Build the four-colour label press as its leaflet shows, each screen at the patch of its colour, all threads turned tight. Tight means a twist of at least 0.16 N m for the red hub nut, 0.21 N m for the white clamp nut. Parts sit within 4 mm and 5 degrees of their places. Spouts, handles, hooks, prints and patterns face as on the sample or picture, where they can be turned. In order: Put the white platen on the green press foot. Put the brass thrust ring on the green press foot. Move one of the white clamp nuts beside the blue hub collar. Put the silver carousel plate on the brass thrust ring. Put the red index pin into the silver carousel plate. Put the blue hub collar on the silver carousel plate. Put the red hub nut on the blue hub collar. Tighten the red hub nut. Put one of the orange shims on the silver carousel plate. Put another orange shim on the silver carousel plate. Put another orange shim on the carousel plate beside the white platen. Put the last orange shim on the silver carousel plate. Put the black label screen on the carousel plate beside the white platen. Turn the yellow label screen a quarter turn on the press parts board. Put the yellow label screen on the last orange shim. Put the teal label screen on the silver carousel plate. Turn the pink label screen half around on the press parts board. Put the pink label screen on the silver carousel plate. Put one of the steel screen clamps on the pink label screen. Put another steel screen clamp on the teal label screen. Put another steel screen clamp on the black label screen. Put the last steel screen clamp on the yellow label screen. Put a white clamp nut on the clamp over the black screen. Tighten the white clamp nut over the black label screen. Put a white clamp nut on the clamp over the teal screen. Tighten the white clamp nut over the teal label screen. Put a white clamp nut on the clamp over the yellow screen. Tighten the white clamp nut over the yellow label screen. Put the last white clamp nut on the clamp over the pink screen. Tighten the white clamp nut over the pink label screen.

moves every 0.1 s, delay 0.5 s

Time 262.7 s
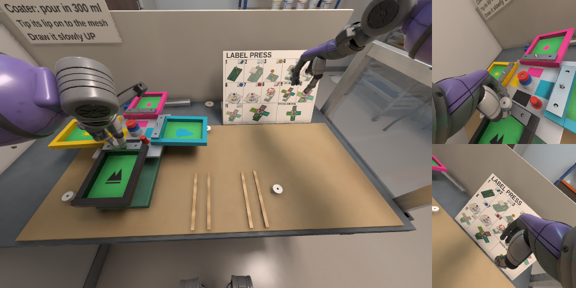C550 R568557365500600500470500595039t515520624i524573625m506574625r490540566e608512274 L429576319499600500586501449021t514471624i524436625m506436625r490457556e386523268 E497550

L500500499500557500500i500501500m500501500
L500500499501553499500m500501500
L499500499501550499500t499498499m500501500
L499500500500546499500t499498499
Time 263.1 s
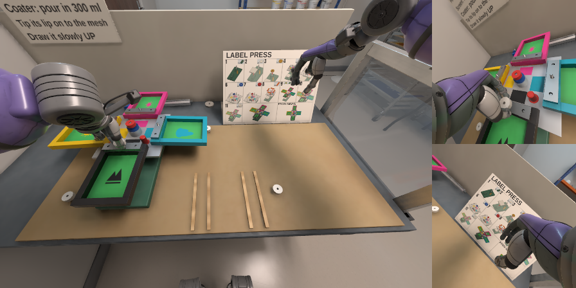C550 R568557365500600500470500595039t515520624i524573625m506574625r490540566e607512274 L428576319500600500565500424022t514472624i524435626m506436625r490457556e381524259 E497550

L499500500500546499500t499498499i499503499
Re500500499 L499500500500546499500t499497499e502497510
L499499500500547499500t500497500i499505499m501502499r500503510
L499499500500549500500t501493498i499507498m501505498r500503509
